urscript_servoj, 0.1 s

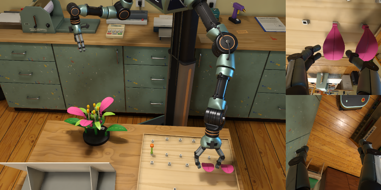R joints 13 16 93 16 -106 -89, 480 -329 244, 0 0 -100, 0 100 0, 126, tips 0 -75 146, 12 74 147, -12 74 147. L joints -25 53 51 65 -28 -64, 212 744 91, 19 31 -93, -86 52 0, 64, tips 0 41 146, 12 -40 147, -12 -40 146. Torso joints 945. Base. Camera 822 1311 1111, -35 -70 -62, -90 44 0
servoj([0.2241, 0.2811, 1.6223, 0.2854, -1.8449, -1.5559]) # right
rq_move(0) # right
set_thumb([0.000, -0.075, 0.146]) # right
set_index([0.012, 0.074, 0.147]) # right
set_middle([-0.012, 0.074, 0.147]) # right
servoj([-0.4279, 0.9244, 0.8861, 1.1418, -0.4900, -1.1201]) # left
rq_move(126) # left
set_thumb([0.000, 0.041, 0.146]) # left
set_index([0.012, -0.040, 0.147]) # left
set_middle([-0.012, -0.040, 0.146]) # left
set_torso([0.945])
set_base([0.000, 0.000, 0.0000])

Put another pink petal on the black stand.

rq_move(146) # left
set_thumb([0.000, 0.036, 0.146]) # left
set_index([0.012, -0.035, 0.147]) # left
set_middle([-0.012, -0.035, 0.146]) # left
set_base([0.000, 0.000, -0.0002])
